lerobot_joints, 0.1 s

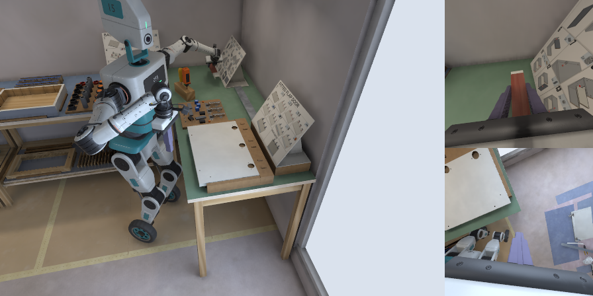R joints 97 68 -69 112 104 -115 47, 380 -339 279, 0 0 -100, 0 -100 0, 0. L joints 78 93 -120 45 -114 54 99, 88 951 71, -39 64 -66, 84 54 2, 38. Torso joints 377. Base. Camera 863 -1121 1028, -24 73 -64, 95 32 1
{"right_j1.pos": 97.3, "right_j2.pos": 68.4, "right_j3.pos": -68.7, "right_j4.pos": 111.6, "right_j5.pos": 103.6, "right_j6.pos": -114.8, "right_j7.pos": 46.6, "right_grip.pos": 0, "left_j1.pos": 78.0, "left_j2.pos": 92.5, "left_j3.pos": -119.8, "left_j4.pos": 45.0, "left_j5.pos": -114.5, "left_j6.pos": 54.4, "left_j7.pos": 98.9, "left_grip.pos": 30, "t1.pos": 376.9, "forward.pos": 0.0, "left.pos": 0.0, "turn_left.pos": 0.0}

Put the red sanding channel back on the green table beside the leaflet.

{"right_j1.pos": 97.3, "right_j2.pos": 68.4, "right_j3.pos": -68.7, "right_j4.pos": 111.6, "right_j5.pos": 103.6, "right_j6.pos": -114.9, "right_j7.pos": 46.6, "right_grip.pos": 0, "left_j1.pos": 69.5, "left_j2.pos": 85.7, "left_j3.pos": -127.1, "left_j4.pos": 38.4, "left_j5.pos": -101.4, "left_j6.pos": 46.5, "left_j7.pos": 100.9, "left_grip.pos": 22, "t1.pos": 377.0, "forward.pos": 0.2, "left.pos": 0.2, "turn_left.pos": 0.0}
